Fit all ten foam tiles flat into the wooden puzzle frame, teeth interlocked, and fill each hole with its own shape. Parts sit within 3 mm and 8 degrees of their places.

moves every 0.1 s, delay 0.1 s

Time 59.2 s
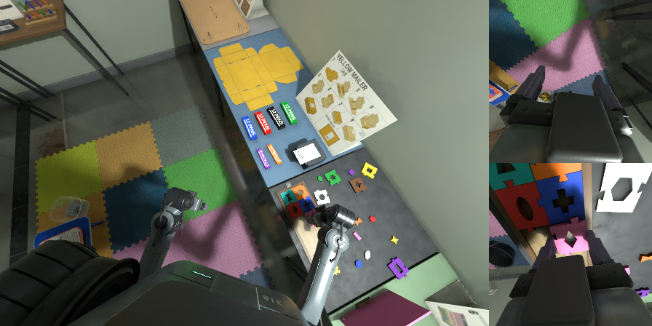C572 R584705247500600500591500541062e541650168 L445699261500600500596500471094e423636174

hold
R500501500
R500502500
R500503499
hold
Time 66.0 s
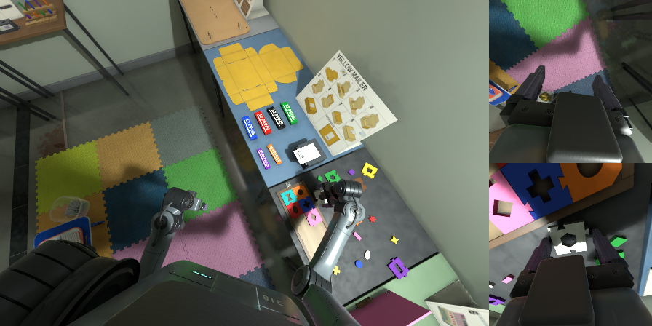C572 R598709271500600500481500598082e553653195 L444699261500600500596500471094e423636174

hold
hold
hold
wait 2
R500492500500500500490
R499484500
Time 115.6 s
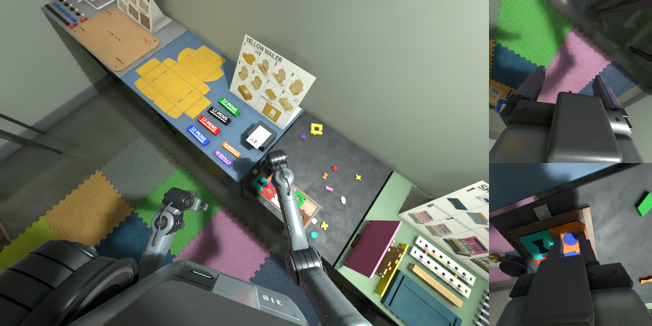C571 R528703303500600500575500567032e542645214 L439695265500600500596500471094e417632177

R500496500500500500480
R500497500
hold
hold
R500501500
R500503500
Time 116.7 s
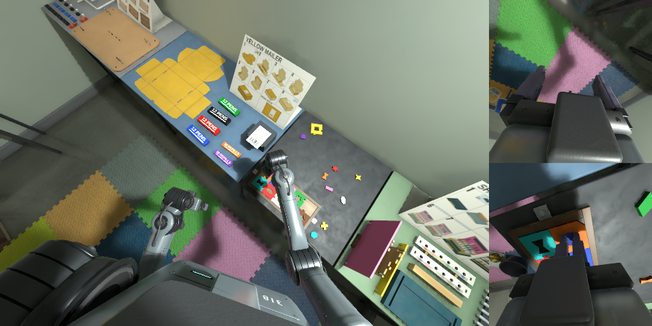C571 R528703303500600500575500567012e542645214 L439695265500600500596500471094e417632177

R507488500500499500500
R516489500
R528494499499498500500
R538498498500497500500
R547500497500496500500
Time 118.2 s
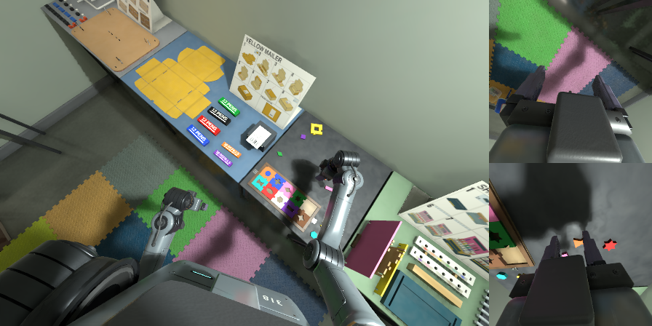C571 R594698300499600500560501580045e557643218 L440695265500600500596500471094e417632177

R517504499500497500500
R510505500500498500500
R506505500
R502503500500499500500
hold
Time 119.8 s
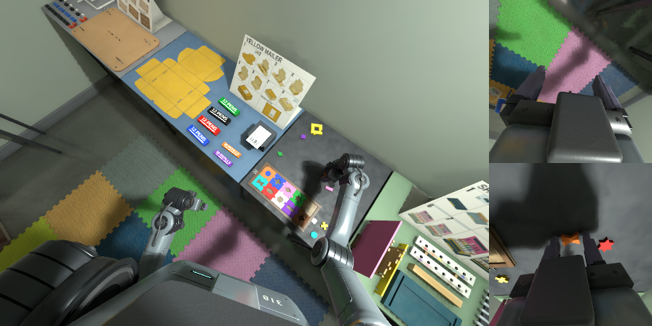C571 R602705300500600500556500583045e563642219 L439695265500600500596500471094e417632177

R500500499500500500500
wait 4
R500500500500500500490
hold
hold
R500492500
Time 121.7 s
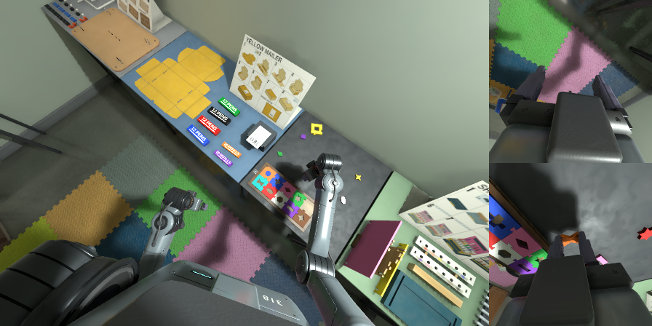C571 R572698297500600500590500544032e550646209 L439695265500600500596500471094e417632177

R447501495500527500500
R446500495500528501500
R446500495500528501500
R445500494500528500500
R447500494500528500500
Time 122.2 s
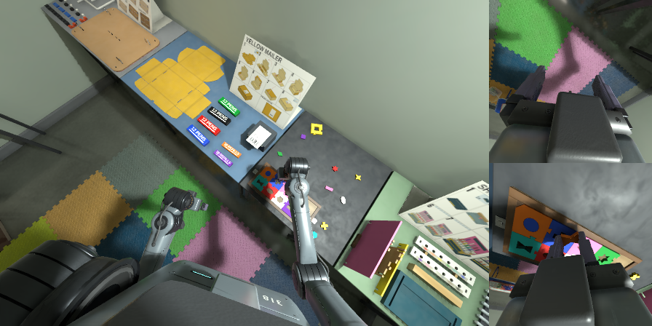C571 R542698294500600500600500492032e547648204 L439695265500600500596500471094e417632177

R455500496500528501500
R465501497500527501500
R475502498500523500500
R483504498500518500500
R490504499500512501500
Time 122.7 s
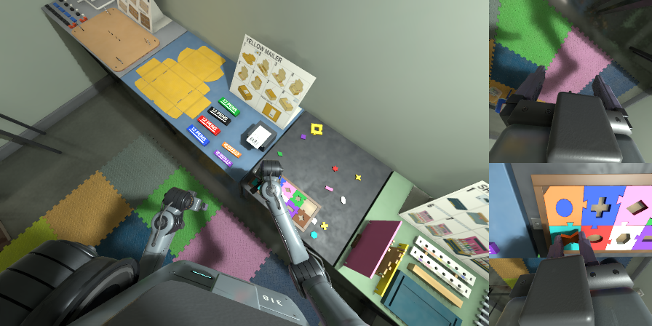C571 R520699291501600500583500444032e545647206 L439695265500600500596500471094e417632177

R495504499500508500500
R498503500500504500500
R500501500500501500500
hold
hold
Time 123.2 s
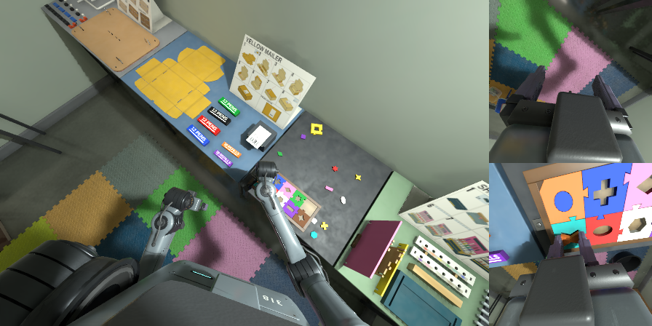C571 R517700291500600500574500433032e544647207 L439695265500600500596500471094e417632177

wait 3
R500501500
R500502500
R499502500
R499502500
R500503500
R500503500
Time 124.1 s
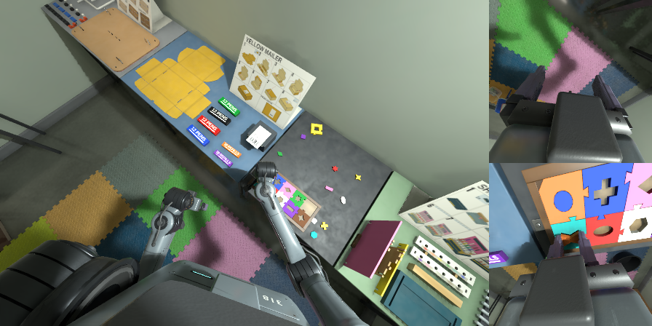C571 R517701291500600500574500433032e544647207 L439695265500600500596500471094e417632177

R500502500
hold
hold
R500501500
R500503500500501500515
R500503500500501500505
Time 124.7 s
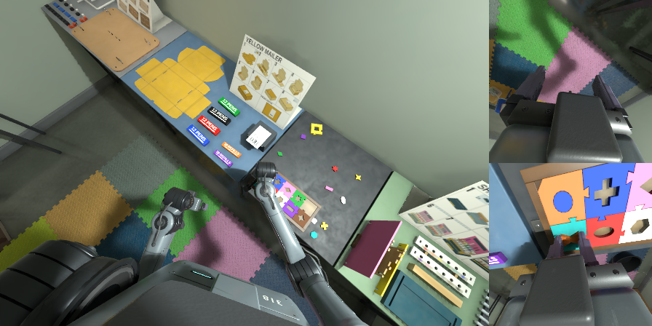C571 R517702291500600500574500433032e543647207 L439695265500600500596500471094e417632177

R500501500500500500500
hold
R500499500
R500498500
R500496500500500500476
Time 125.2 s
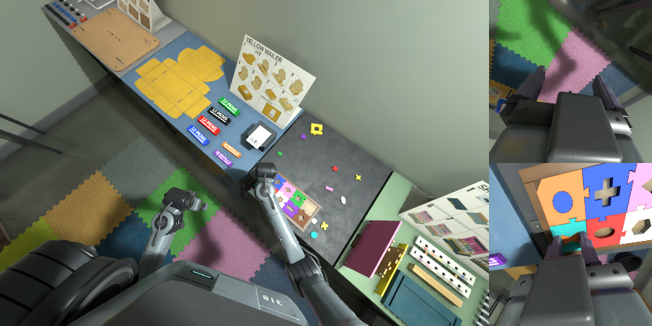C571 R517703291500600500574500433037e543647207 L439695265500600500596500471094e417632177

R500496500
hold
R500501500
R500502500
R500504500
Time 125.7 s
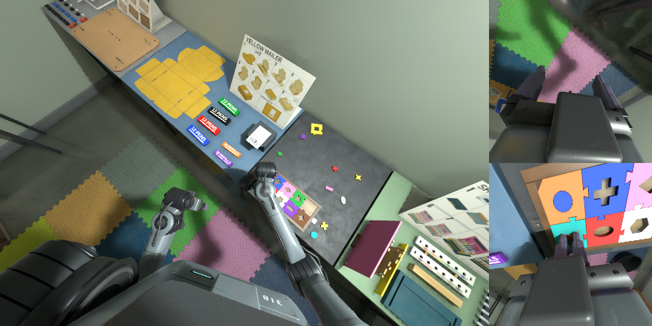C571 R517702291500600500574500433013e543647207 L439695265500600500596500471094e417632177

R500505500
R500503500
hold
hold
R500495500500500500530
R501490499
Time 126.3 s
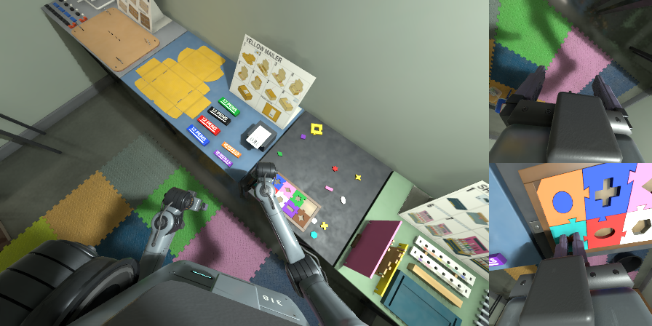C571 R517703291500600500574500433012e543647207 L439695265500600500596500471094e417632177

R506488497
R512489492e512501496
R521494485e516502488
R528498480
R536501475
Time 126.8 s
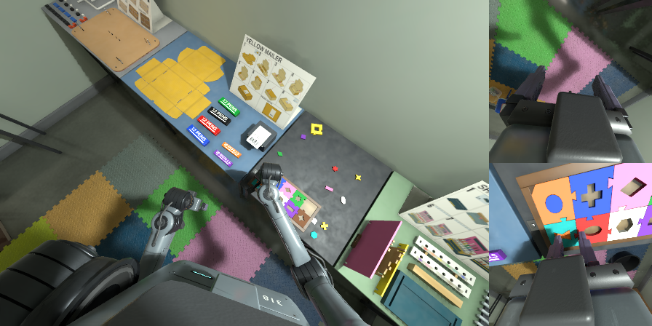C571 R522698288500600500574500433040e548648204 L439695265500600500596500471094e417632177

R540501472
R542501471
R542500471
R541500472
R541500472
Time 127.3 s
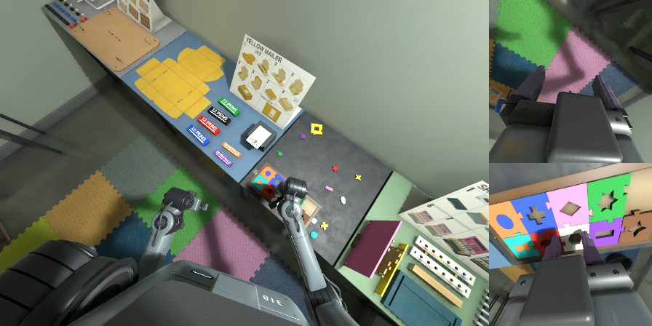C571 R544698272500600500574500433042e555648185 L439695265500600500596500471094e417632177

R542501471
R542501471
R541500471
R541500472
R542500472
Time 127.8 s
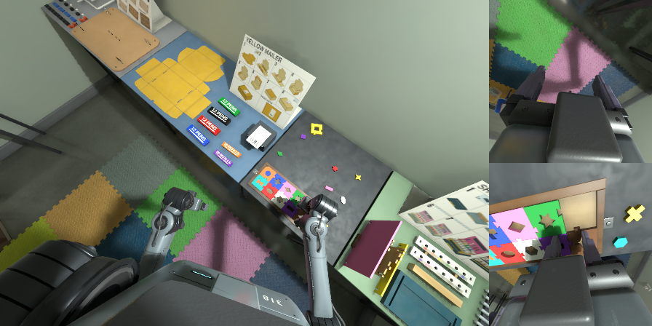C571 R567698256500600500574500433042e551646169 L439695265500600500596500471094e417632177

R540501473
R534501477
R527501482
R520503487
R513505491500499500500
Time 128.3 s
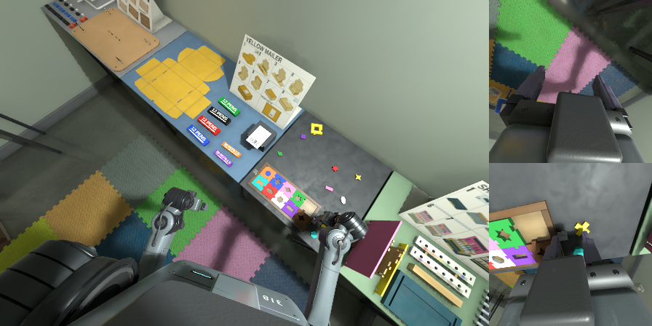C571 R587698242500600500574500433042e541645166 L439695265500600500596500471094e417632177

R507505495
R504505498
hold
R501501500
hold
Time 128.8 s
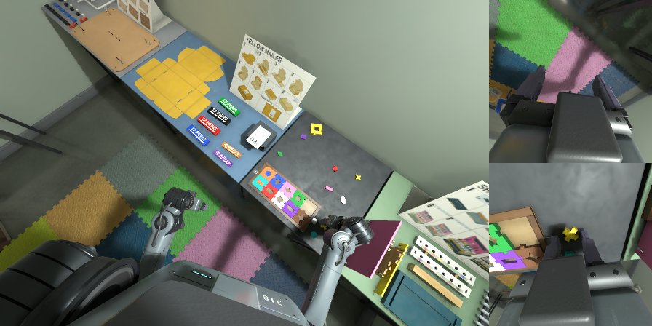C571 R591700239500600500575500434042e538646168 L439695265500600500596500471094e417632177

hold
R500506500
R499511500
R499510500
R500507500
R500504500
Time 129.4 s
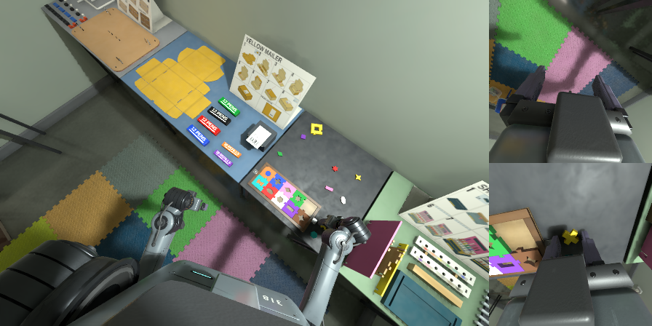C571 R591704239500600500575500434042e536646170 L439695265500600500596500471094e417632177

hold
hold
R500500500500500500480
hold
hold
hold
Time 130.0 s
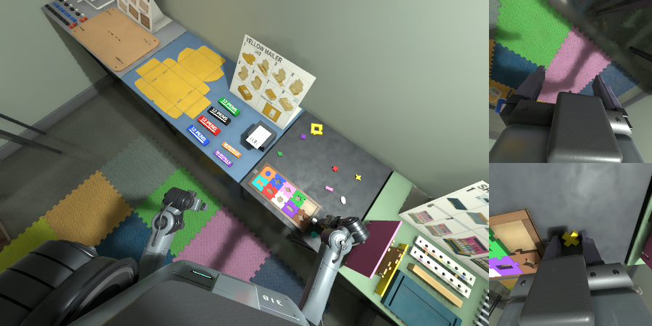C571 R591705239500600500575500434040e535646170 L439695265500600500596500471094e417632177

hold
hold
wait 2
R500492500500500500490
R500484501
R496483505500498500500
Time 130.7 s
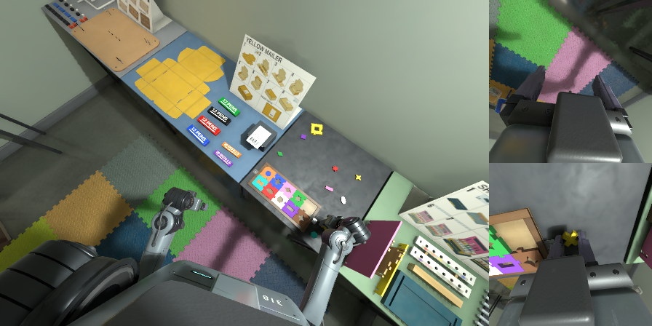C571 R591701239500600500575500434030e537646169 L439695265500600500596500471094e417632177

R489487511500496500500
R480493519500493500500
R473498527500490500500
R467500534500488500500
R463500538500486500500
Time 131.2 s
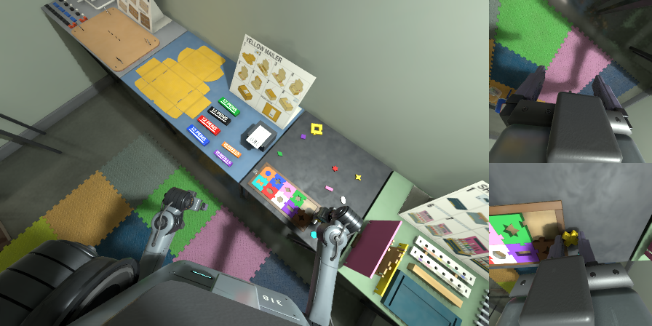C571 R579698251501600500584499446030e546646169 L439695265500600500596500471094e417632177

R462500540500486501500
R461500540500486501500
R460499540501485501500
R461499540501485501500
R461500540501486501500
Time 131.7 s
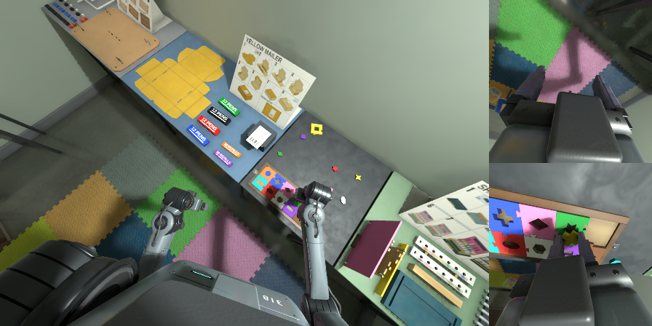C571 R560698271500600500595500469030e552648181 L439695265500600500596500471094e417632177

R462500539500486500500
R467500533500485500500
R474500526501486500500
R482502518501488501500
R488504512500490501500
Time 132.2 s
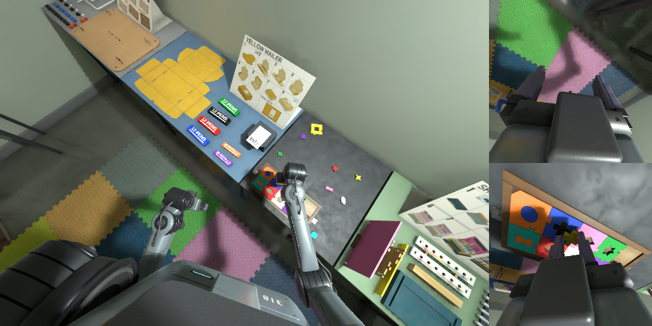C571 R542698289501600500600499495030e549648199 L439695265500600500596500471094e417632177

R493505507500493500500
R497504504500496500500
R499502501500498500500
hold
R500500500
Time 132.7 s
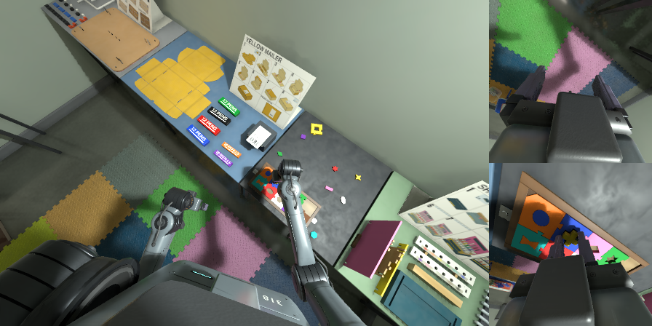C571 R539700292500600500600500505030e547648203 L439695265500600500596500471094e417632177

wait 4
R500502500
R500503500
R500503500
R500502500
R500502500
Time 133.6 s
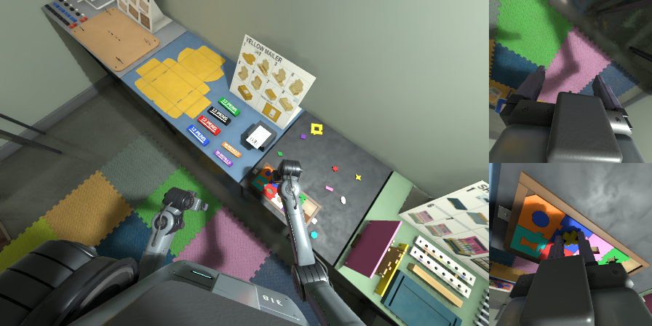C571 R539701292500600500600500505030e547648203 L439695265500600500596500471094e417632177

R500503500
hold
hold
hold
R500501500
R500503500500500500515
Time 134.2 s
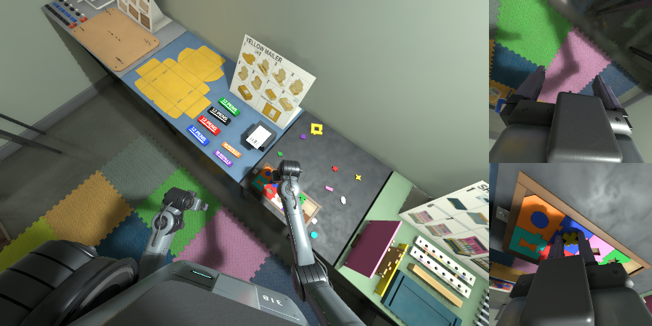C571 R539702292500600500600500505030e547648203 L439695265500600500596500471094e417632177

R500503500500500500505
hold
hold
hold
hold
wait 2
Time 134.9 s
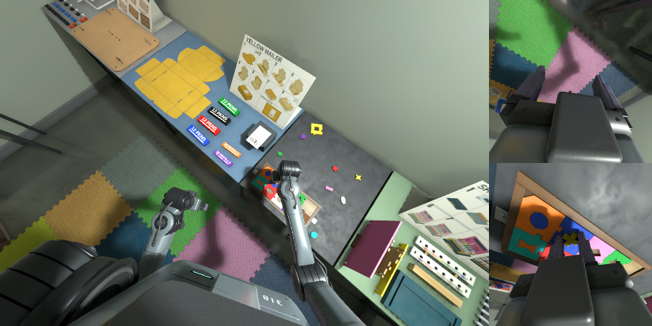C571 R539703292500600500600500505034e546648203 L439695265500600500596500471094e417632177

R500499500
R500497500
R500496500500500500478
R500497500
hold
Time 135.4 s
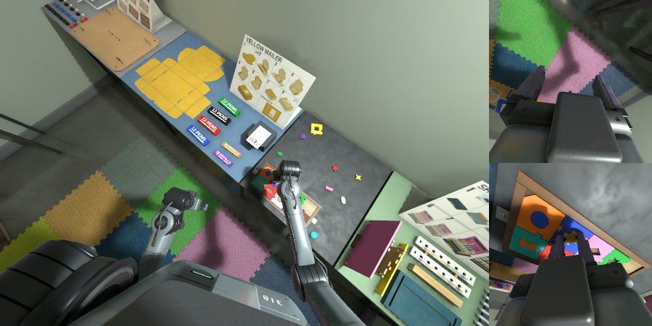C571 R539702292500600500600500505020e547648203 L439695265500600500596500471094e417632177

hold
R500502500
R500504500
R500505500
hold
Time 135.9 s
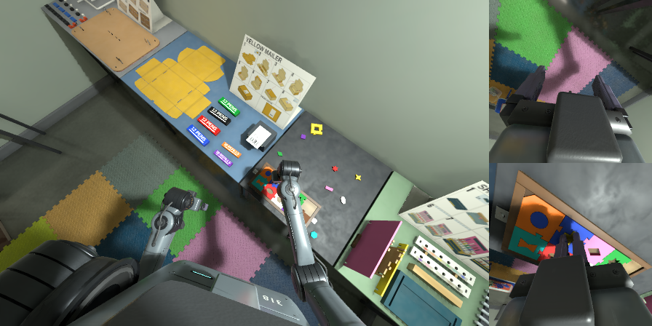C571 R539703292500600500600500505013e546648203 L439695265500600500596500471094e417632177

hold
R500495500500500500520
R500490501
R501488506500499500500
R502490512
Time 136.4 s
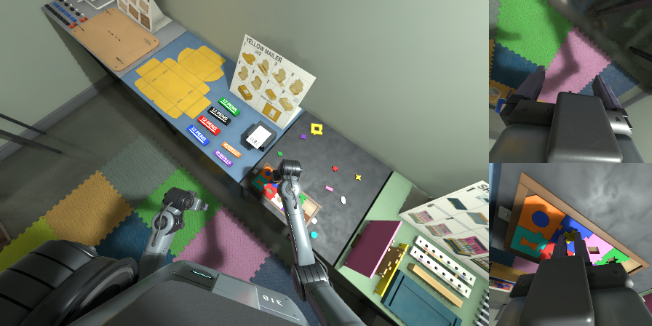C571 R539700293500600500600500505025e547648203 L439695265500600500596500471094e417632177

R503494522500498500500
R504497531500497500500
R505499538500496500500
R505500542500496500500
R506500543500496500500
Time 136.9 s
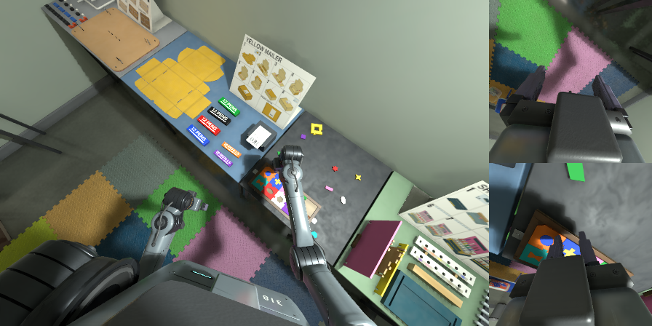C571 R542698311500600499599500511033e545643221 L439695265500600500596500471094e417632177

R506499542501496500500
R505499536501496500500
R504501528501497500500
R503503520500497500500
R501504514500497500500
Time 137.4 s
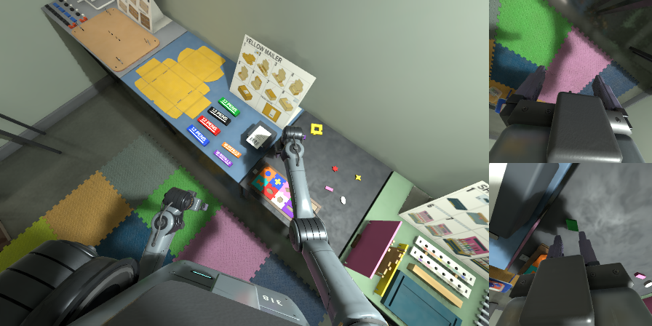C571 R545698328500600500599500517033e544635237 L439695265500600500596500471094e417632177

R501504508
R501505503501499500500
R500503501
hold
hold
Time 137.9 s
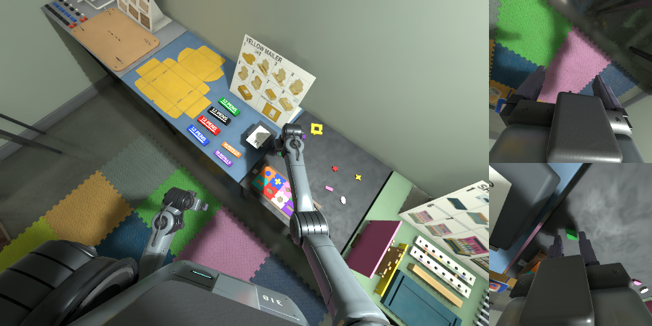C571 R545700331500600500598500520033e544631242 L439695265500600500596500471094e417632177

hold
R502504499
R503507499
R502508500
R500507501
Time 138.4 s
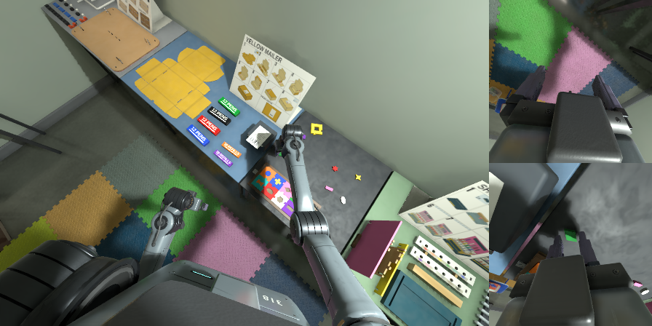C571 R546702331500600500598500520033e545631242 L439695265500600500596500471094e417632177

R500506500
R500506500
hold
hold
R500500500500500500467
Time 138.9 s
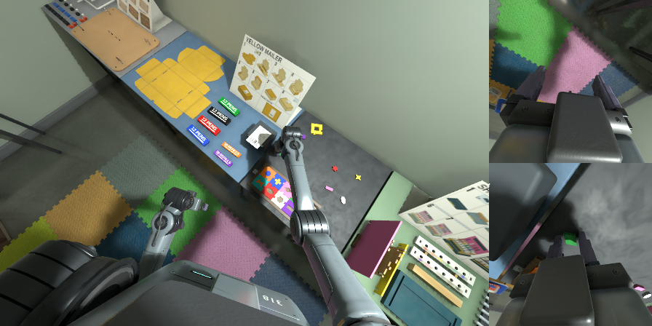C571 R545705331500600500598500520033e545630243 L439695265500600500596500471094e417632177

hold
hold
hold
hold
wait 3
R500491500
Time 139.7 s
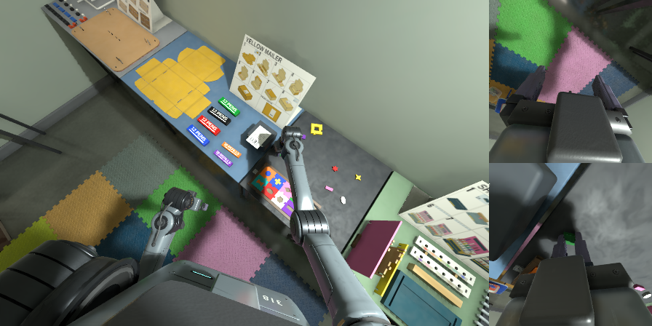C571 R546705331500600500598500520019e545630243 L439695265500600500596500471094e417632177

R500484499
R501484494
R502487487
R503493478
R503498470499499500500
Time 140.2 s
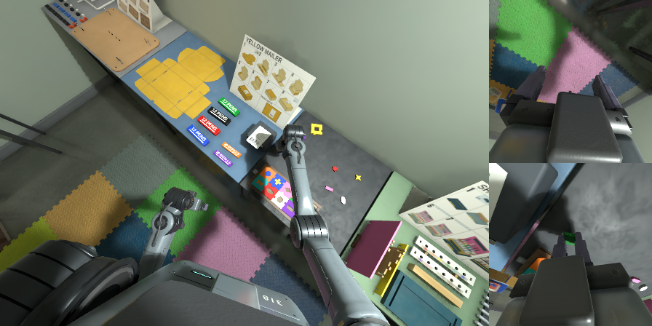C571 R546698328500600500598500520019e545634238 L439695265500600500596500471094e417632177

R504501462
R505501458500498500500
R506501456
R506501456499499500500
R506501456499499500500
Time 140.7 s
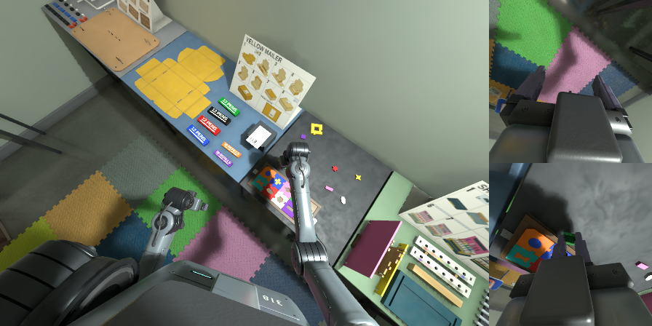C571 R548698305500600500597500523019e547646212 L439695265500600500596500471094e417632177

R506500457500498500500
R505501463
R504502470499499500500
R502503480499499500500
R502504487
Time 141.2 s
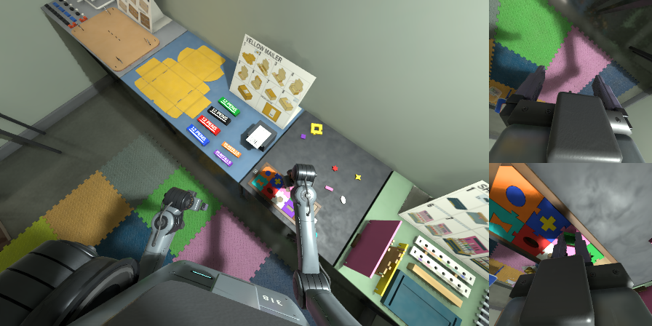C571 R551698286500600500597500525019e547648196 L439695265500600500596500471094e417632177

R501505492
R500505496500499500500
R500503499
hold
hold
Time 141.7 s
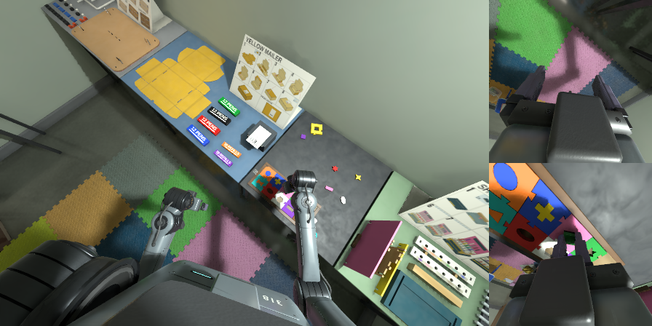C571 R551700282500600500596500526019e547649191 L439695265500600500596500471094e417632177

R500500500
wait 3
R500501500
R500502500
R500503500
R500503500
R500502500
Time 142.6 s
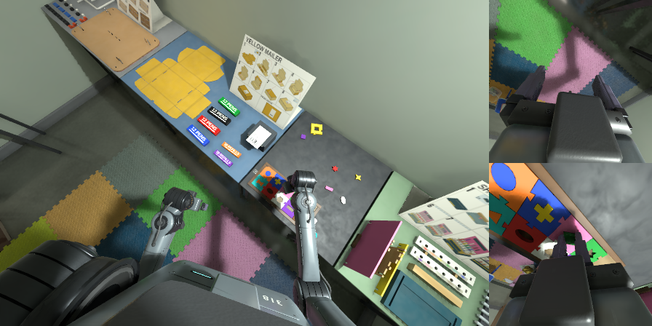C571 R551701282500600500596500526019e547649191 L439695265500600500596500471094e417632177

R500502500
R500502500
hold
hold
R500501500
R500502500500500500514
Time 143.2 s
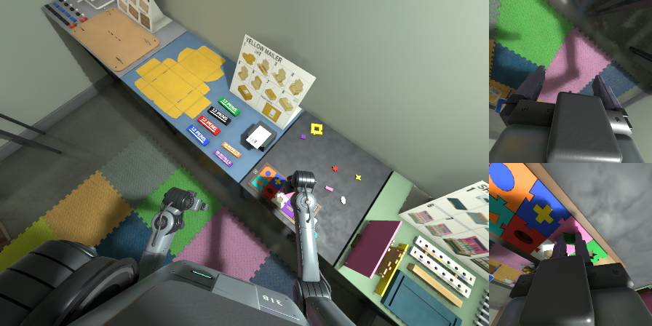C571 R551702282500600500596500526019e547649191 L439695265500600500596500471094e417632177

R500502500500500500505
hold
hold
hold
hold
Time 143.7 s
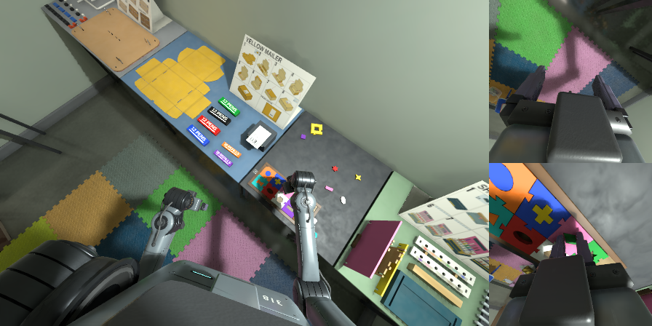C571 R551703282500600500596500526024e547649191 L439695265500600500596500471094e417632177

hold
R500498500
R500496500500500500475
R500496500
hold
hold
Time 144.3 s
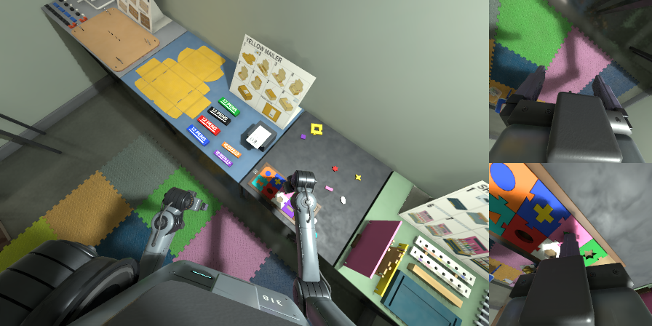C571 R551702282500600500596500526000e547649191 L439695265500600500596500471094e417632177

hold
R500501500
R500502500
R500504500
R500505500
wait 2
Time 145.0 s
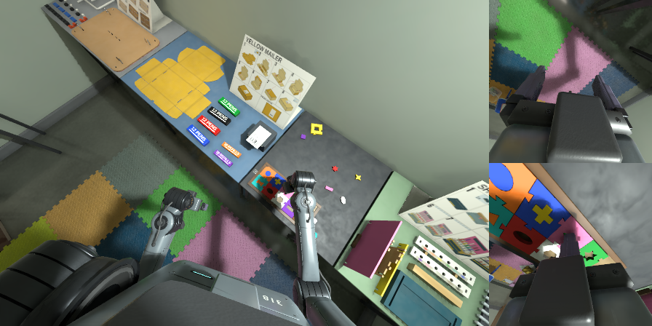C571 R551703282500600500596500526000e547649191 L439695265500600500596500471094e417632177

R500495500500500500534
R501490500
R507488499500501500500e505500500
R514489497500502500500
R525494495500503500500
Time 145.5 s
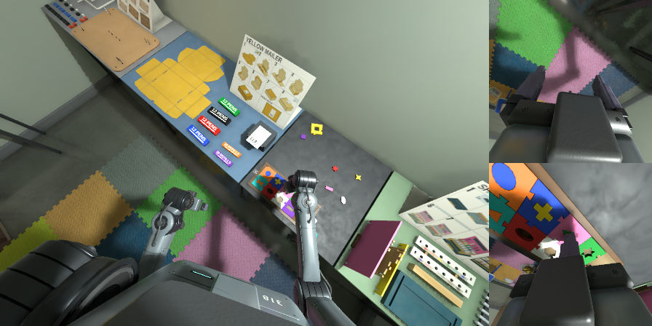C571 R553699281500600500597500526000e548649191 L439695265500600500596500471094e417632177

R535499493500503500500
R543500492500504500500
R548500492500505500500
R551500491500505500500
R551500491500505499500
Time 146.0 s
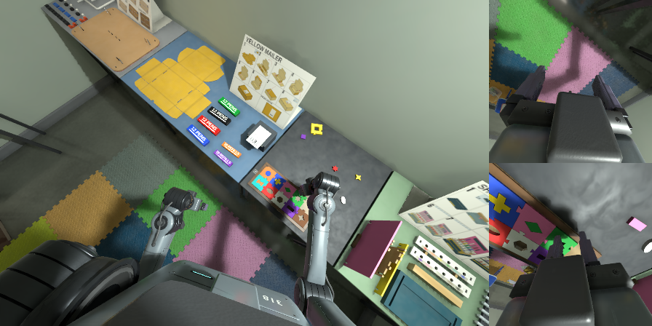C571 R573698278499600500598501519034e548649191 L439695265500600500596500471094e417632177

R550500491500505499500
R551500490500505499500
R551499491500505500500
R550500491499505500500
R542500493500505499500
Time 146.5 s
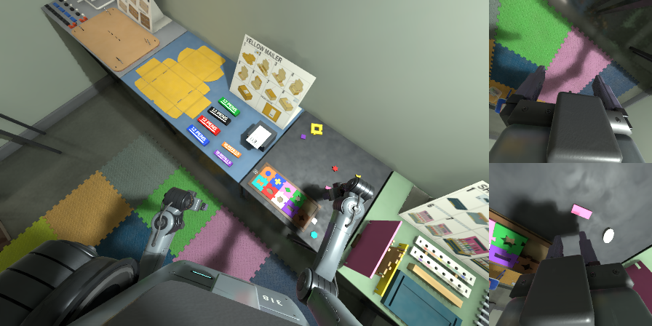C571 R601698272499600500600501509034e551648197 L439695265500600500596500471094e417632177

R534501494500505499500
R523503495500504499500
R516504497500503499500
R510505498500503500500
R505505499500502500500
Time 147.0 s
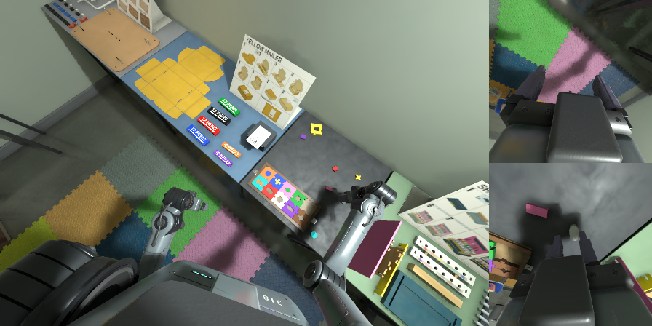C571 R618699269500600500600500501034e557647201 L439695265500600500596500471094e417632177

hold
R500501500
hold
hold
R500505500
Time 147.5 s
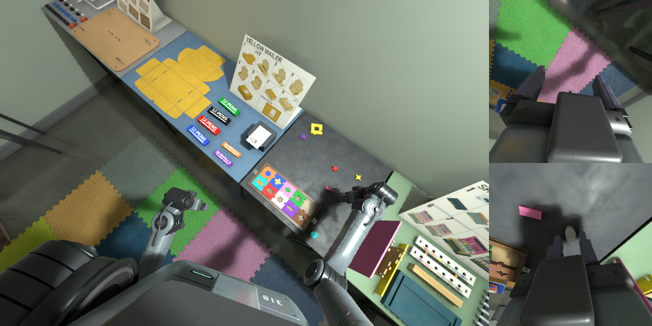C571 R619700269500600500600500499034e558647202 L439695265500600500596500471094e417632177

R500511500
R500511500
R500507500
R500504500
hold
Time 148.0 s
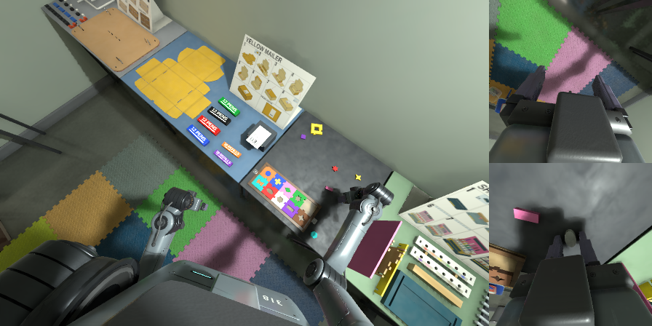C571 R619705269500600500600500499034e558647202 L439695265500600500596500471094e417632177

hold
R500500500500500500480
hold
hold
hold
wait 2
